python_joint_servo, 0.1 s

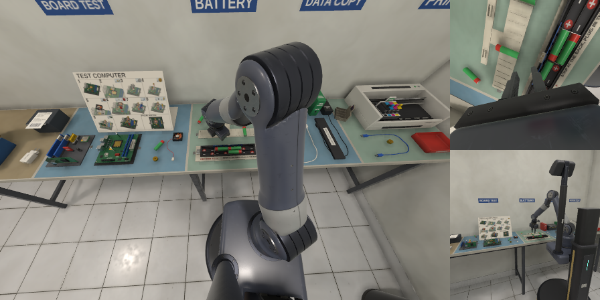R joints -35 35 96 -18 39 93, 464 227 878, 26 -5 -96, -69 -70 -16, 28. Torso joints 469. Base. Head 5 58. Camera 9 161 1480, 53 5 -85, 9 -100 0
arm.servo_j([-0.603, 0.615, 1.678, -0.309, 0.676, 1.625])
arm.gripper.move(0.028)
torso.move(0.469)
base.move(0.000, 0.000, 0.000)
head.move(0.093, 1.012)

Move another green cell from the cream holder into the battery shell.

arm.servo_j([-0.576, 0.618, 1.682, -0.285, 0.625, 1.429])
